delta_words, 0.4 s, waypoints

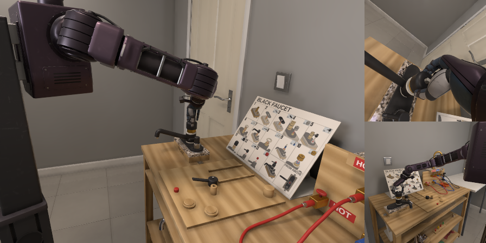R 50 327 973, 0 100 -2, -18 2 98, 43, tips 12 13 105, 17 68 105, 3 69 105, -10 63 102, -23 64 92. Base. Camera 474, 1 31 95, 100 -3 0

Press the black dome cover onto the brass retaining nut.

R down 10 close 15t501532490i499481497m501486497r501496499l500500500 B500500500
